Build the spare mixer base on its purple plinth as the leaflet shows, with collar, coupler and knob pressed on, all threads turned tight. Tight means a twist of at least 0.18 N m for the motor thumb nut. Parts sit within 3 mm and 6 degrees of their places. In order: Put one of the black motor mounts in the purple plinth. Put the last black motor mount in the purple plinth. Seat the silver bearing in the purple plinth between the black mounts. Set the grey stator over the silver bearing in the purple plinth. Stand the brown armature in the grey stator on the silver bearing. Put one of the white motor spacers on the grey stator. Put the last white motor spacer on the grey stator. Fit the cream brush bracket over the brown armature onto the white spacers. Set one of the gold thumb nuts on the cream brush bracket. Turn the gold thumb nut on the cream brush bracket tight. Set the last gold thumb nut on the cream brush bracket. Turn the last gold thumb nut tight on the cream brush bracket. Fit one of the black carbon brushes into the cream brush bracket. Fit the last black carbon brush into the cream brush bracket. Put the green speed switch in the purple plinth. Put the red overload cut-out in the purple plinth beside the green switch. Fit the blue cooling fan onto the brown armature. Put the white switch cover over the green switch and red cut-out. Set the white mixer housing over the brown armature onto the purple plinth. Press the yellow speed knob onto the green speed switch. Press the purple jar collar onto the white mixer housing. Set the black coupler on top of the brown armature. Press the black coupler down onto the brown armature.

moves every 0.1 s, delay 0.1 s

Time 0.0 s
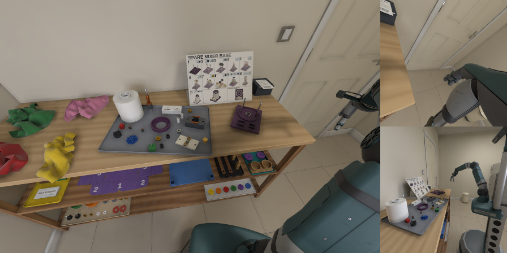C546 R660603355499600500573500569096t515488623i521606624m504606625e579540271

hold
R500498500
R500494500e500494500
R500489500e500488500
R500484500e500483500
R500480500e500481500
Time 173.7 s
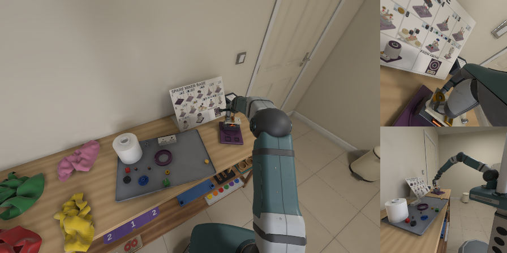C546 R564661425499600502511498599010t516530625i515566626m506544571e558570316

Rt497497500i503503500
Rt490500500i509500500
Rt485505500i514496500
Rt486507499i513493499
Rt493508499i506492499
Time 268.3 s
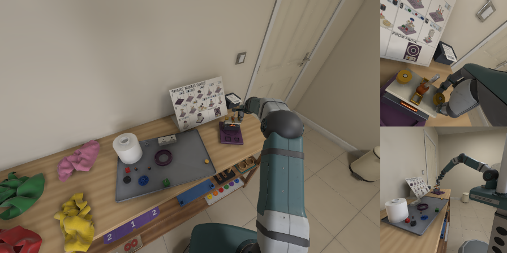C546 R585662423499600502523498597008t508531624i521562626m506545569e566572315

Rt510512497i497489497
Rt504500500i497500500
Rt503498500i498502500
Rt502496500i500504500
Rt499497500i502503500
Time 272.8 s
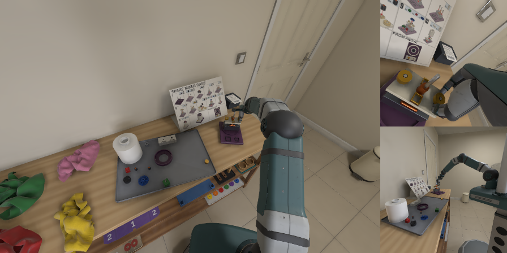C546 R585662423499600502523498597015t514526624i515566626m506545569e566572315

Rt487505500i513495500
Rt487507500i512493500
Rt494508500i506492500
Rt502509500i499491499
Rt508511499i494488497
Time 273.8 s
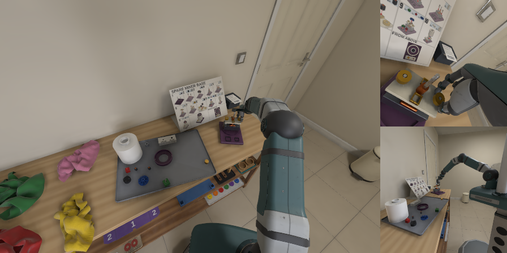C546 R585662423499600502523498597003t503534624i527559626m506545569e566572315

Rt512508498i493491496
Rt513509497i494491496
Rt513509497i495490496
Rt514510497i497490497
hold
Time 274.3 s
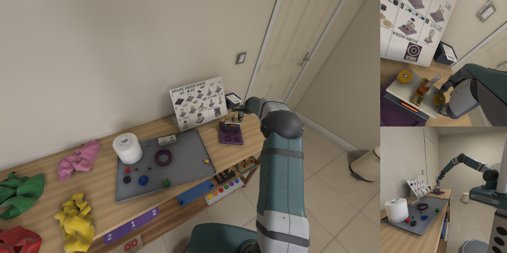C546 R585662423499600502523498597008t506531624i518562626m506545569e566572315

Rt509507499i499493498
Rt507499500i498501499
Rt507495501i499506500
Ri499505500
hold
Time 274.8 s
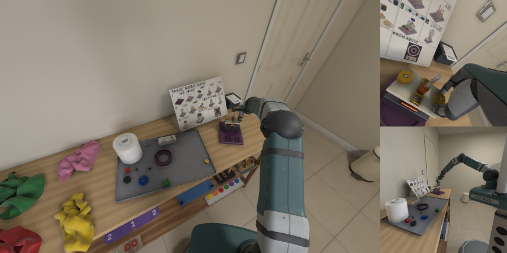C546 R585662423499600502523498597014t514526625i516566626m506545569e566572315

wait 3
Rm500499503
Rm500499504
Rm500499504
R500500500499497498500t500498500i500502500
R499500500499492494500
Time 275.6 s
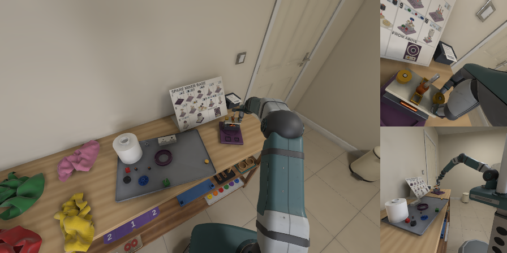C546 R585662423499600502523498597016t515525625i515568626m506544573e566572315

R499501500499488492500
R499500500499487491500
R498500500499487491500
R498500500500487490500
R498500500501487490500
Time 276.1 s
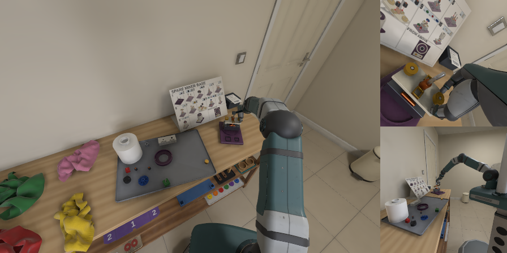C546 R585662423513599501503499600019t515523625i515570626m506544574e565572315

R498501499501488490500
R498501499501488491500
R498501499501489491500
R499501499501492493500
R500501499501496497500
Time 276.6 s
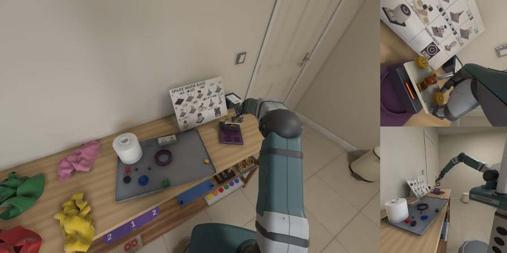C546 R585662423530595508480499598018t515523625i515570626m506544574e564570315

R500500500
R500500501500500500500
hold
hold
Rt500507500i500494500
hold
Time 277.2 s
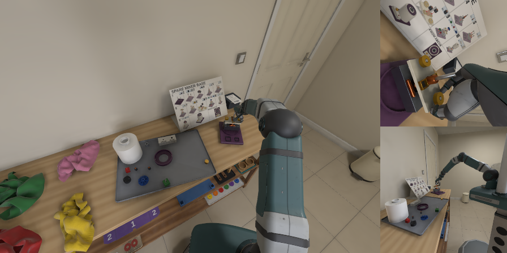C546 R585662423533594509477499597019t515523625i515570626m506544574e564570315

Rt500507500i500493500
Rt500507499i500493499
Rt501503499i500497499
Rt502512497i502489497m500500499
Rt503520494i503482494m500500497
Rt502516495i502486495
Rt502512497i501489497m500500497
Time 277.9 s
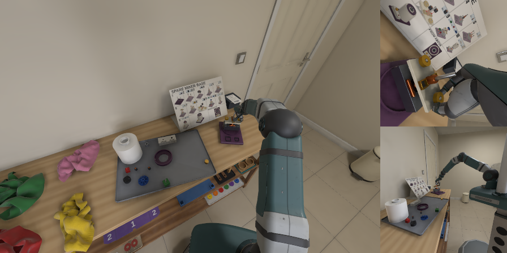C546 R585662423533594509477499597009t514529625i516563626m506544573e564570315

Rm500500497
Rm500500497
Rm500500497
hold
Rm500500497
hold
Rm500500497
hold
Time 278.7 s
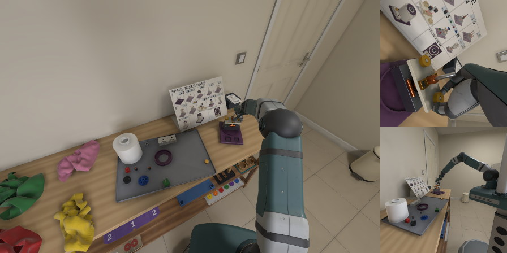C546 R585662423533594509477499597009t514529625i515563626m507544566e564570315

hold
R500500500499506505500m500501498
R501499500499511510500
R502499501499513511500
R502499500499514511500
R502499500499514511500t504514496i502487496
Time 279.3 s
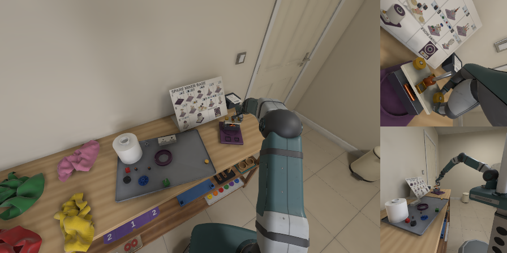C546 R585662423523597504490498599010t513529625i515563626m507545562e564571315

R503500500500515511500t505517495i502485495
R503499500501515511500t507519494i503483494
R503499499501515511500t508521493i503481493
R503500499502515510500t509524492i504479492
R503500499503514510500i503478491
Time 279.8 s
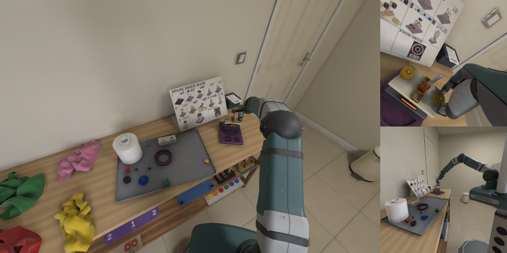C546 R585662423505600501515498599009t510530624i516562625m507545562e566572315

R503500498503514510500t511524491i503478491
R503500498503515510500
R504500498504514510500
R503500498504512509500t513524492
R502500498502508506500
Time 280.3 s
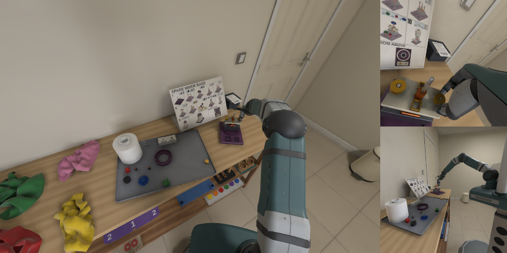C546 R585662423487599508541498591008t509530624i515562625m507545562e567571314

hold
hold
hold
R501500499502505503500t514524492
R501500498505509507500
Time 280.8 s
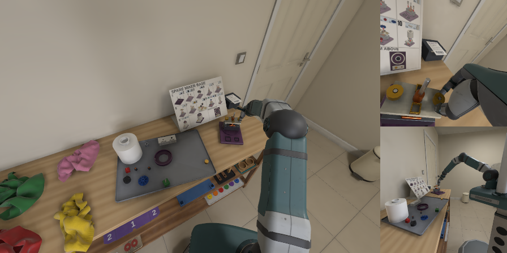C546 R586662423481597512549499587008t510530624i515562625m507545562e567570314

R500500499506511508500
R500501500506511508500
R499501500507510508500
R498501500507509507500
R498501501504505504500
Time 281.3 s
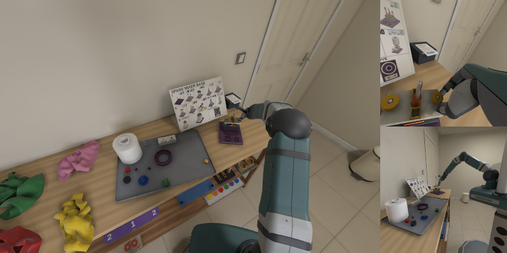C546 R586662423471592526565498576006t511532624i515562625m507545562e567568313

hold
R499501502501501500500t515521492
hold
hold
R499500501500500500500
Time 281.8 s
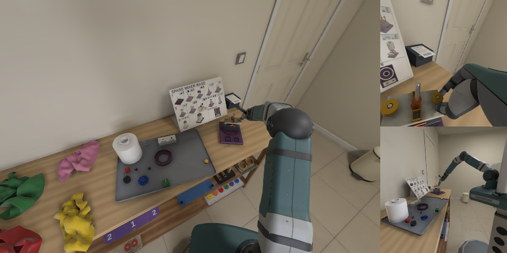C546 R586662422469590531569499572006t511533623i515562625m507545562e567567312

hold
R499500501
hold
Rt513518494i503482493
R498500502t505508498i501492498
R497501503t500499500i500501500
R497501503t500497500i500502500
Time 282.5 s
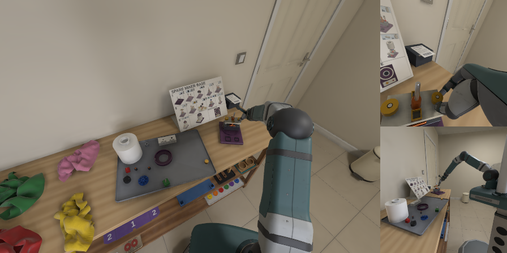C546 R586662422469590531569499572006t511533623i515562625m507545562e567567312

Rt501495500i500504500
Rt504491501i500506500m500499504
Rt507491502i500506500m500499506
R500501501t507492502i500503500m500500506
Rt505494501m499500506
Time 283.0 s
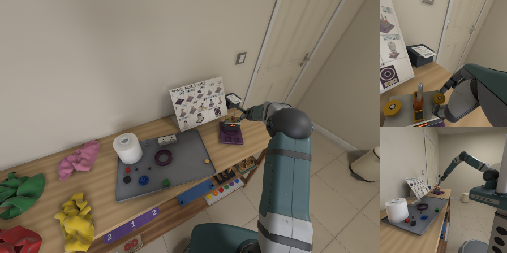C546 R586662423469590531569499572018t514524624i515570625m507544567e567567312

R501500500t503496500m499500506
Rt501500500m500499504
Rt498503500m500500502
Rm500500501
R499500500m500500501
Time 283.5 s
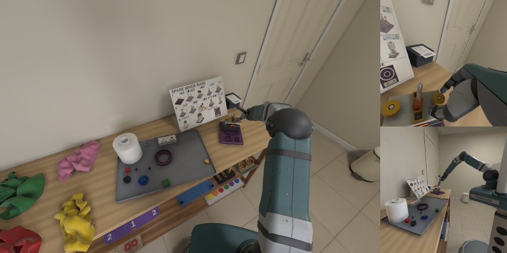C546 R586662423469590531569499572021t517521625i515570626m506543573e567567312

hold
R500498500t499501500
R501493500
R501489500
R500488500
R500491500
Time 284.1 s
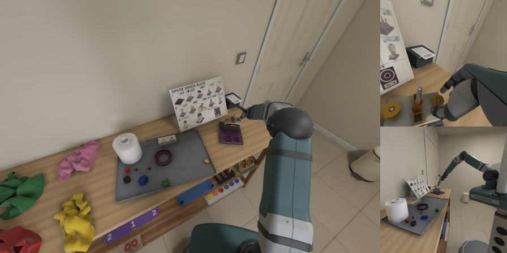C546 R586659423469590531569499572018t515523625i515570626m506543574e567566311

hold
hold
hold
Rt500490500i500509500
Rt500478500i500521500
Rt500470500i500528500
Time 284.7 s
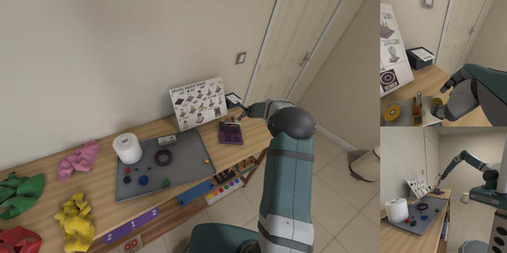C546 R586657423469590531569499572022t515521625i515573626m506543574e567565310

Rt500474498i500523498
Ri500514497
hold
hold
hold
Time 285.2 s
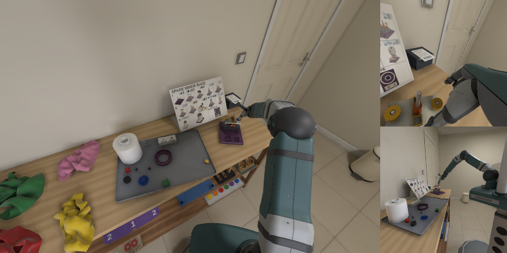C546 R586657423469590531569499572069t515488623i515602625m506543574e567565310

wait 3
Rt500516501i500488500
hold
Rt500513500i500489500
Rt500503500i501500500
Rt500508500i500491500m500500499
Rt500505500i500495500m500500501
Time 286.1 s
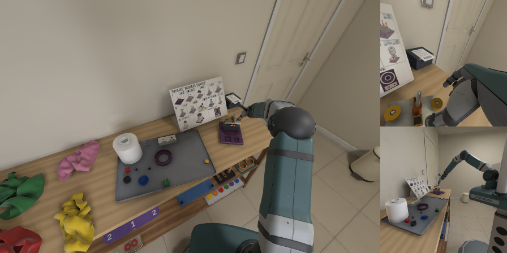C546 R586657423469590531569499572048t515504624i515590625m506543574e567565310

Ri500496500m500500501
Rt500509500i500492500m500500499
Rt500501500i500499500m500501500
Ri500502500
Rt500496500m500500501
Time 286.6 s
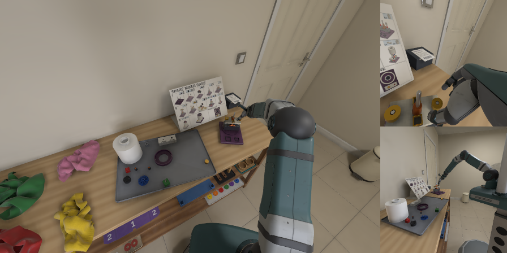C546 R586657423469590531569499572034t515513624i515580626m506543574e567565310

hold
hold
Rt500512500i500488500
hold
Rt500506500i500493500
Rt500506499i500495499m500500499
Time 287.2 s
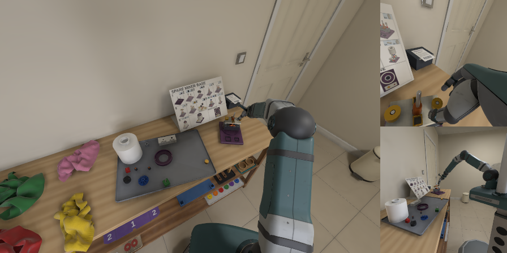C546 R586657423469590531569499572027t515518625i515575626m506544575e567565310

Rt500502500i500498500
Rt500499500i500498500
Rt501508499i501490498m500500499
Rt501500500i500499500m500500501
Rt500500501m500500501
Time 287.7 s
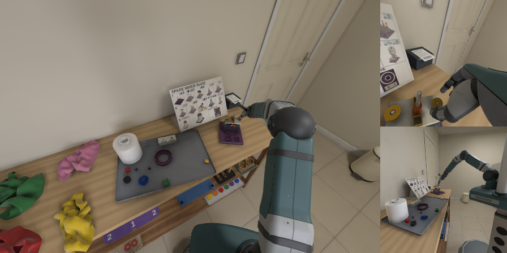C546 R586657423469590531569499572019t515522624i516569625m506543573e567565310

Rt499497501
hold
hold
R499500500499497497500
R499500501497494494500
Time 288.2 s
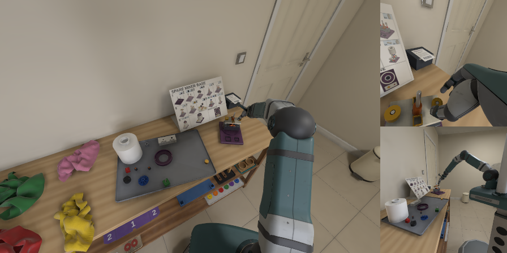C546 R586657423469590531568498573020t515522625i515571625m506543574e567565310

R499500501496491492500
R499501501495489491500
R499501501495488490500
R498501501495488490500
R498501501495488491500
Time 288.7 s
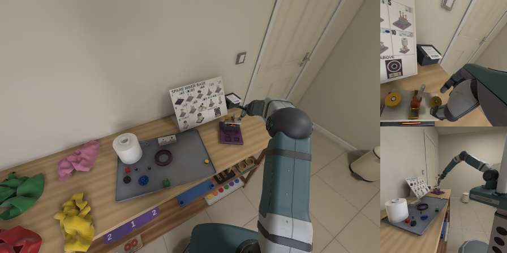C546 R586658423480596518552495585020t515522625i515571625m506543574e567567312

R498501502495488491500
R498502501495487491500
R498503501495488491500
R499503501496489492500
R499504501497490493500
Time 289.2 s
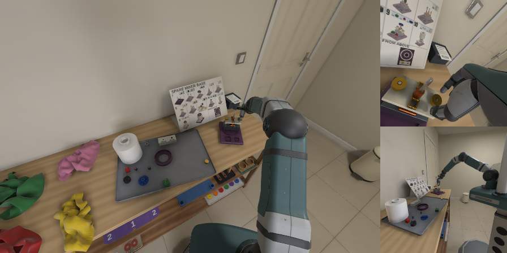C546 R586659423494600506531497595020t515522625i515571625m506543574e566569314

R499506500498493495500
R499508500498496497500
hold
R500502500
R500500500500500500500
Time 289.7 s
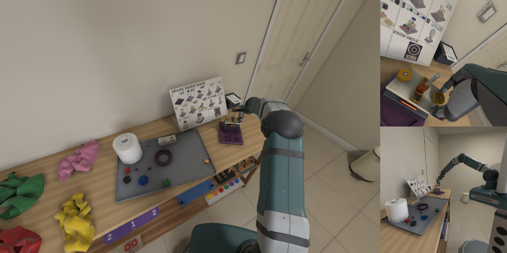C546 R586662423500600502522498598020t515522625i515571625m506543574e566571315

hold
R500500500t500508500i500495500
hold
Rt501508500i500495500
Rt500506500i500495500
Rt500501500i500494500
Rt500506498i500494498m500500499
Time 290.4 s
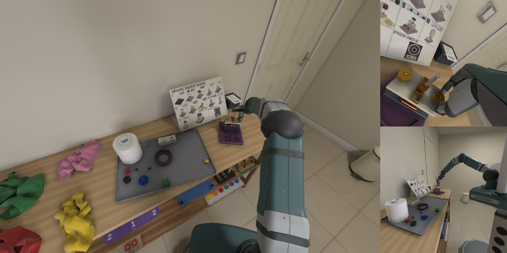C546 R585662423500600502522498598010t515529625i515565626m506543574e566571315

Rt501512496i502489496m500500497
Rt502518494i503485495
Rm500500497
Ri502485495m500500497
Rm500500497
Rm500500497
hold
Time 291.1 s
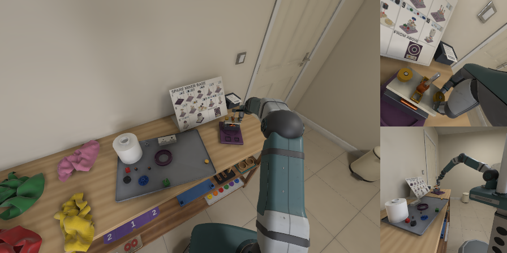C546 R586662423500600502522498598008t515531624i516564625m506544570e566571315

Rm500500497
hold
Rm500500497
hold
hold
Rm500501498
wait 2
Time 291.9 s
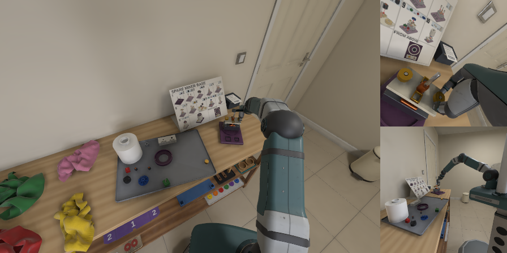C546 R585662423500600502522498598008t515531624i516564625m507544563e566572315

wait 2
Rt501508498i501492498m500500501
Rt500496500i500504500m500500502
Rt498496500i501505500m500500503
Rt493498500i506503500
Rt488502500i511498500m500500502
Rt487506500i513494500m500499502
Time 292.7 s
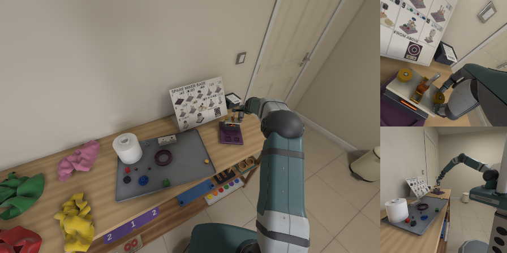C546 R585662423500600502522498598014t512527624i518568625m507545565e566572315

Rt492508500i509492500
Rt500510500i501490499m500500502
Rt509514499i494486497
Rt513515497i492485494
Rt514509499i494489496
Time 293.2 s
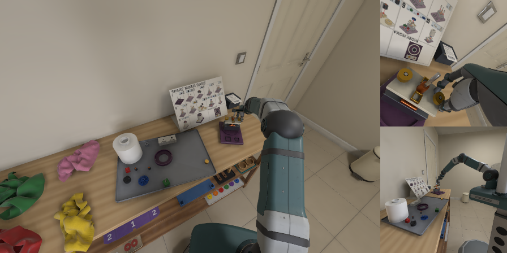C546 R585662423500600502522498598000t502537625i529558625m507544568e566571315

Rt514509498i494489495
Ri494489495m500500501
Rt514511497i493488495
Rt515512496
Rt516513495i493487494
R502499499500500500500t517513495
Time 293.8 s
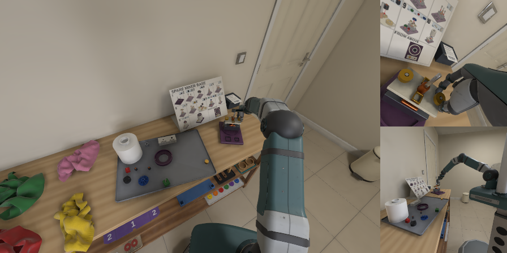C546 R585662423500600502521498598001t503536624i525560625m507544569e566572315

Rt518514496i495486495
Rt520515496
Rt516497502i496504501
Rt514494502i497506500
Rt512495501i498506500
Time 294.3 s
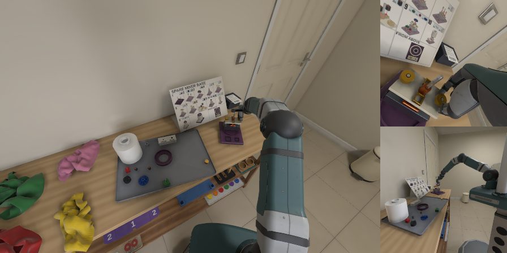C546 R584662423500600502521498598007t504531624i517563626m507544569e566572315

Rt501498499i504503499
Rt490501500i510499500
Rt486505500i514495500
Rt487508500i512493500
Rt496509500i505492499
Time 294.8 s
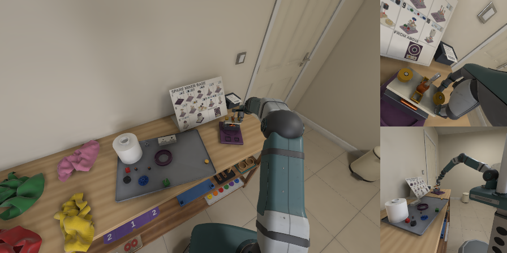C546 R585662423500600502521498598012t506528625i525566626m507544569e566571315

Rt506513499i497488497
Rt512516497i492485495
Rt514510499
Ri493488496
Rt513510498
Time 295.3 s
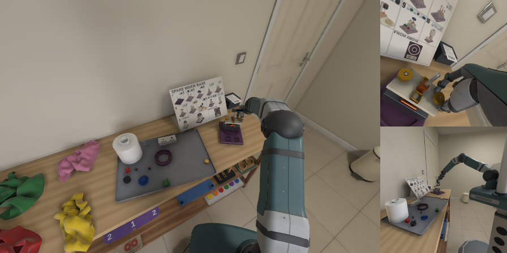C546 R585662423500600502521498598000t503537625i529559625m507544569e566571315

Rt513511497i493488495
Rt514512495i493487494
Rt516513495
Rt516514495i495486494
Ri496486495
hold
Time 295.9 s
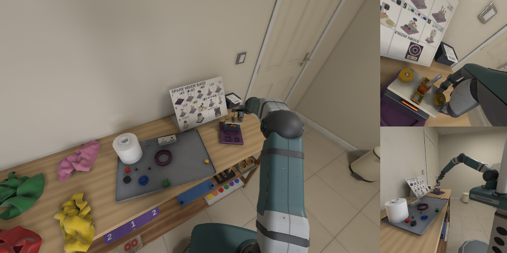C546 R585662423500600502521498598004t504534624i522561625m507544569e566572315

Rt513515496
Rt513508498i498492497
Rt513498500i497502499
Rt513494501i497507500
hold
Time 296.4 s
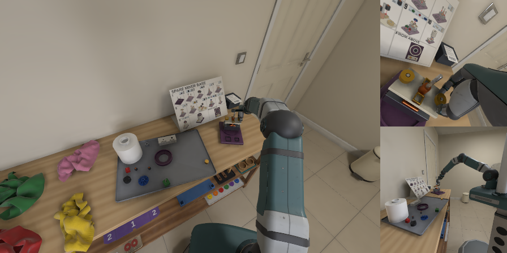C546 R585662423500600502521498598011t509529624i516565625m507544569e566572315

Rt503498500
Ri500501500
Rt499499500i501500500
Rt500500501i500499500
Rt500499500m500500502
Rt499499500
Rt500501500i500498500m500499505
